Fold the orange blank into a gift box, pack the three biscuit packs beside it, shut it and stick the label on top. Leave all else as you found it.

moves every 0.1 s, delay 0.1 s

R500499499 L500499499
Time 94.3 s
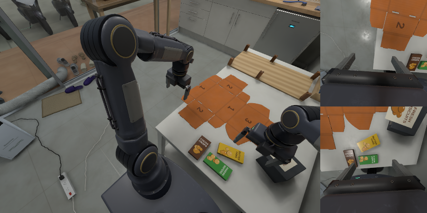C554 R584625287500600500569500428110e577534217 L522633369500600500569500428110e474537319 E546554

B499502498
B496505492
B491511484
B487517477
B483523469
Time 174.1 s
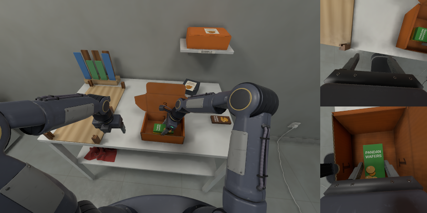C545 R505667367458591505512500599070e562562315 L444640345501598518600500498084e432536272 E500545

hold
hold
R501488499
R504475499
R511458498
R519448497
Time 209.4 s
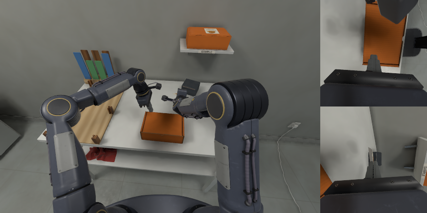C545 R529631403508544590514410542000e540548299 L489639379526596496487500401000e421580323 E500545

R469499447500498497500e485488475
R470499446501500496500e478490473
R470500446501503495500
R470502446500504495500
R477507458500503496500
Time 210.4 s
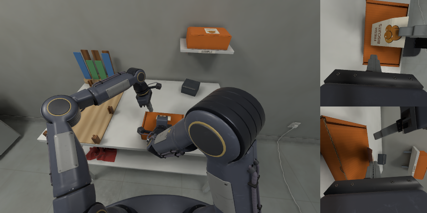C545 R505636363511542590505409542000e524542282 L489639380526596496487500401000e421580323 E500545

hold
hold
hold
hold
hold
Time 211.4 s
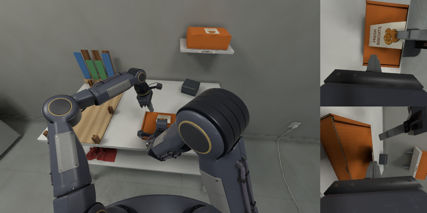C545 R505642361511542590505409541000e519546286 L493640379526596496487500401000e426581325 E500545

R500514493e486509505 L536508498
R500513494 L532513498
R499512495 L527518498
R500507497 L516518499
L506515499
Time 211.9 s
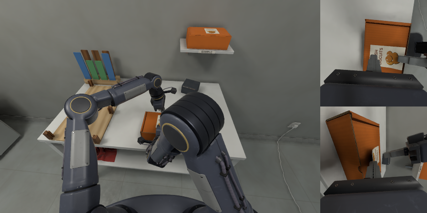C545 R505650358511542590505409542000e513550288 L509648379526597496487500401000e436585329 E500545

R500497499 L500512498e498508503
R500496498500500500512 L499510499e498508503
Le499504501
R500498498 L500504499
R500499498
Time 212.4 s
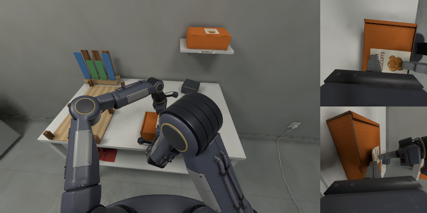C545 R505649358511542590505409541002e514550288 L510652379526596497487500401000e435587330 E500545

hold
hold
R501499498
R500497490
R500494481500500500518 L500503499500499501520
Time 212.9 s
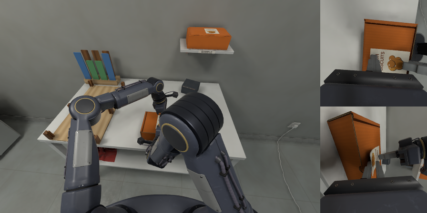C545 R505649358511542590505409542012e514549287 L510652379526596497487500401000e435587330 E500545

R509487473 L500497497
R523481471499501500521 L499491492500500500536
R542481481496505500500 L498489474
R555484496492509499524e548479487 L496493458
R562486503490510499500e555481487 L496500461
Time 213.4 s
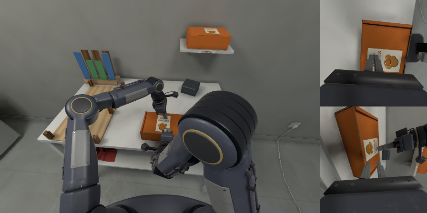C545 R517641347516546588507411545033e530539278 L509649371526597497488500401019e430581326 E500545

R558487503491509500503e556486485 L497506475
R556488504491506501500e558490481 L499508488
R553487505490503502503 L499508495
R548487505490500505500 L500506498
R543488505491498507500 L500504499
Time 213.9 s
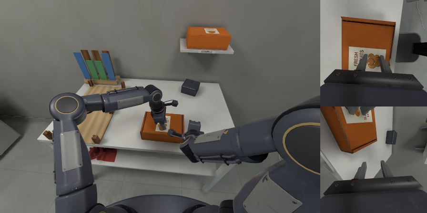C545 R547635349523561575514421560042e562534266 L508652362526597497488500401036e426579325 E500545

R531491505492495508500
R519494504494494508500
R509495503497495505500
R503497501500498501503
hold
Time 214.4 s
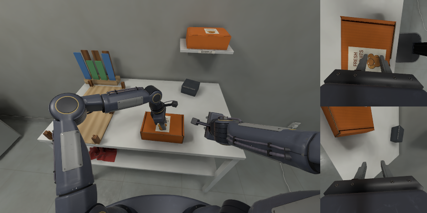C545 R559631351509571570519430569042e574536257 L507652363526597498488501401036e426579325 E500545

hold
R499500499500500500500
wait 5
R499499499
hold
hold
hold
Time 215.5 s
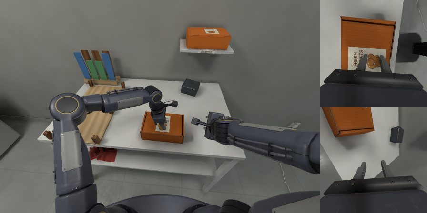C545 R558631351509571570518430569045e574536257 L508652363526597498488501401036e426579325 E500545

L500495499499500500506
L498485499499500500517e498498498
L485471498501500500500e486489489
L468464497503499500520e474481479
L453469496504499499500e464480471
L444478496505499499504e459483466
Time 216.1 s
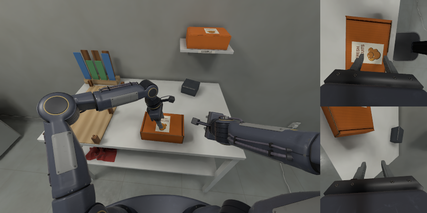C545 R558631351509571570519430569045e574536257 L499640362526597500489503401058e416572317 E500545

L441484496505499500500e460486463
L442484496505499500505e464487461
L442485496505499499500e468488459
L444485496505498499503e473490459
L452488496504498500500
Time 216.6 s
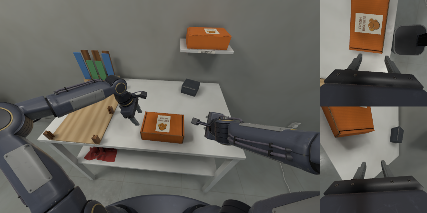C545 R559631351509571570518430569045e574536257 L467632361528596510491513401070e397565295 E500545

L463490497503499500500
L481495499
L494498499
hold
hold
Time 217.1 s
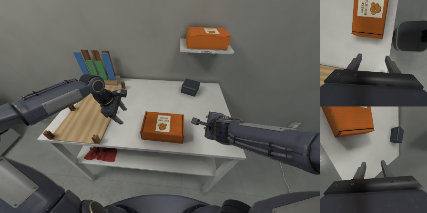C545 R559631351509571570518430569045e574536257 L454628360528595514492517402070e394564288 E500545

L500499499
hold
hold
hold
hold
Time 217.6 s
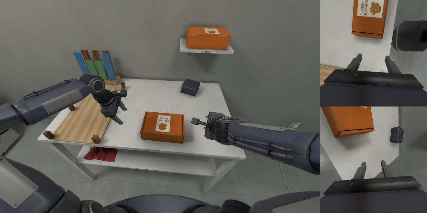C545 R559631351509571570518430569045e574536257 L454628360528595514492516402070e394563288 E500545

hold
hold
hold
hold
hold
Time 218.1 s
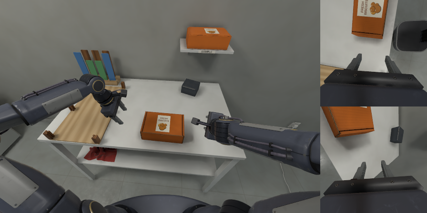C545 R559631351509571570518430569045e574536257 L454628360528595514492516402070e394563288 E500545

done
